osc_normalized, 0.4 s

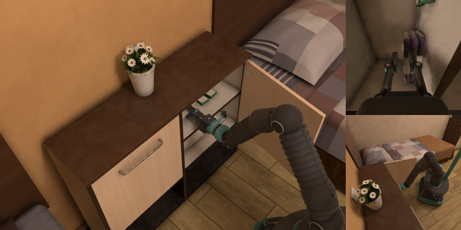R 525 -530 55, 70 -72 0, 0 0 -100, 25. Camera 550 558 1263, 4 -66 -75, -100 1 -5

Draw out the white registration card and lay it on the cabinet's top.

[0.002, -0.003, 0.000, 0.000, 0.000, 0.000, 0.99]
